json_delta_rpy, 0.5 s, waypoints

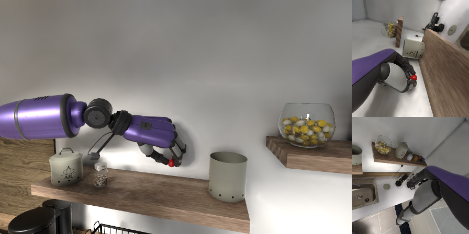R 662 4 1768, 0 0 -100, 100 0 0, 168, tips 26 -19 216, 37 182 218, 7 183 219, -22 184 213, -49 181 180. L 756 725 1460, 58 35 -73, -69 69 -22, 16, tips 26 -60 217, 41 -107 219, 11 -98 219, -17 -72 107, -38 -71 96. Camera 395 86 1716, 51 85 -10, 86 -51 1

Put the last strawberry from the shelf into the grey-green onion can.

{"right": {"position": {"x": 1.0, "y": 0.7, "z": -0.5}, "rotation": {"roll": 0.1, "pitch": 0.0, "yaw": 0.0}, "thumb": {"thumb_x": -0.1, "thumb_y": 0.0, "thumb_z": 0.0}}, "left": {"position": {"x": 42.5, "y": -95.3, "z": 87.0}, "rotation": {"roll": -13.0, "pitch": 9.3, "yaw": 20.5}, "grip": 0.08, "thumb": {"thumb_x": 0.1, "thumb_y": -2.1, "thumb_z": -0.5}, "index": {"index_x": -0.3, "index_y": 0.7, "index_z": -0.8}, "middle": {"middle_x": 0.0, "middle_y": 0.8, "middle_z": -0.3}, "ring": {"ring_x": -0.2, "ring_y": -0.3, "ring_z": 0.0}, "little": {"little_x": 0.6, "little_y": 0.0, "little_z": -0.2}}}
